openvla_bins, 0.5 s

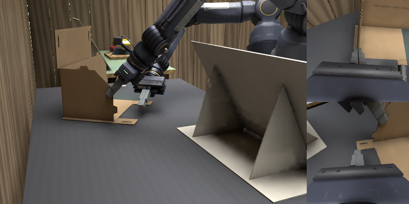R -40 9 1067, -26 73 -63, -95 -8 30, 0. L -134 -30 1003, -64 68 36, 24 -27 93, 2. Base. Camera 351, 0 -96 -28

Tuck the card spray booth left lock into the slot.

134 145 101 125 120 129 0 128 128 128 128 128 128 0 128 128 128
